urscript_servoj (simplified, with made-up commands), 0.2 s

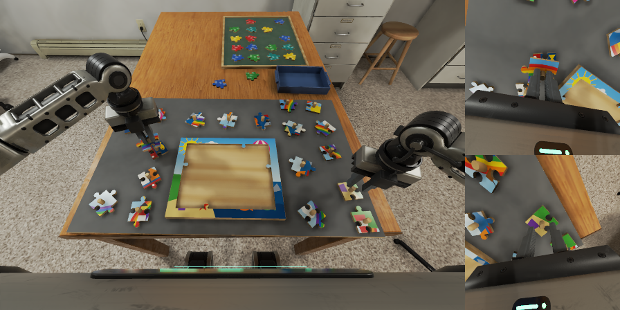R joints 1 65 -19 123 -120 90 -121, 311 -330 58, 0 0 -100, -38 -93 0, 27. L joints 46 44 -52 97 61 -97 59, 449 245 79, 0 1 -100, 32 -95 -1, 10. Torso joints 375. Base. Head 0 57. Camera 110 0 514, 54 0 -84, 0 -100 0
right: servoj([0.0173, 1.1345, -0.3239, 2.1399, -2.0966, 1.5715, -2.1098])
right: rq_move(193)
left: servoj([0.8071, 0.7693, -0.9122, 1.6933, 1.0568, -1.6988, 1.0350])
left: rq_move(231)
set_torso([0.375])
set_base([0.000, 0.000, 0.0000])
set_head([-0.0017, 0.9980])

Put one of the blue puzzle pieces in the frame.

right: servoj([0.0171, 1.1358, -0.3223, 2.1407, -2.0946, 1.5715, -2.1098])
left: servoj([0.8564, 0.6388, -0.9915, 1.6990, 1.0231, -1.7292, 1.0637])
left: rq_move(255)
